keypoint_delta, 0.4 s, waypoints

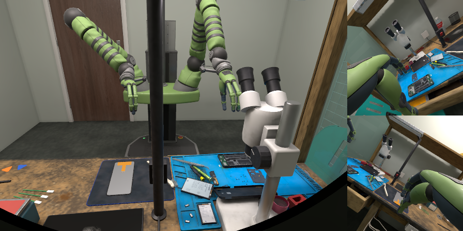R -164 304 765, 13 82 -56, 19 -58 -80, 30, tips 15 18 147, 23 63 144, 6 63 144. L 224 273 721, 14 93 -33, -9 34 93, 97, tips 15 15 143, 23 -97 144, 6 -97 144. Camera 440, 1 39 92, 100 -1 0

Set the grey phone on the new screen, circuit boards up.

R500501501501497494499501502t500500500m500500500 L494482523500499503500501502t500500499i500500500m499500501
